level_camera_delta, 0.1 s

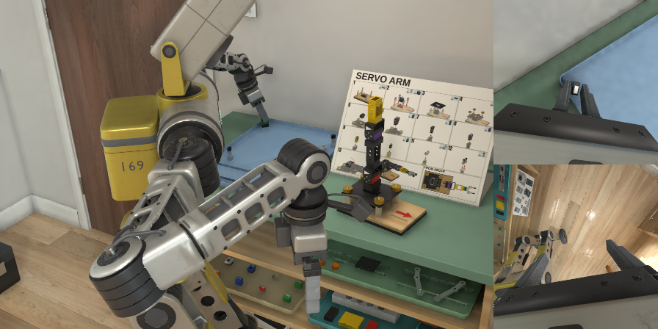R 58 627 792, 0 100 0, 9 0 -100, 110. L 11 834 1932, 36 93 9, 23 0 -97, 19. Base. Camera 876, -3 46 89, 100 6 0

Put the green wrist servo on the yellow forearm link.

R500500500 L501504500500500500500 B500500500
